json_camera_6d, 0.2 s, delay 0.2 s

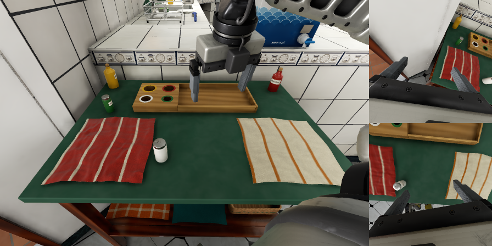R 81 -76 371, 0 60 80, 96 -24 18, 110. L -454 22 229, -13 -3 99, 99 -11 13, 110. Base. Head -30 42. Camera 1158, 0 -74 -67
{"right": {"position": [0.081, -0.076, 0.371], "rotation": [-0.296, -0.762, 0.576, 0.955, -0.238, 0.177], "gripper": 0.110}, "left": {"position": [-0.454, 0.022, 0.229], "rotation": [-0.107, -0.993, -0.047, 0.986, -0.112, 0.126], "gripper": 0.110}, "base": [0.000, 0.000, 0.000], "head": [-0.523, 0.733]}

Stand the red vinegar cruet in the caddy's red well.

{"right": {"position": [0.154, -0.109, 0.434], "rotation": [-0.155, -0.851, 0.502, 0.987, -0.150, 0.049], "gripper": 0.077}, "left": {"position": [-0.454, 0.022, 0.229], "rotation": [-0.107, -0.993, -0.047, 0.986, -0.112, 0.127], "gripper": 0.110}, "base": [0.000, 0.000, 0.000], "head": [-0.522, 0.733]}
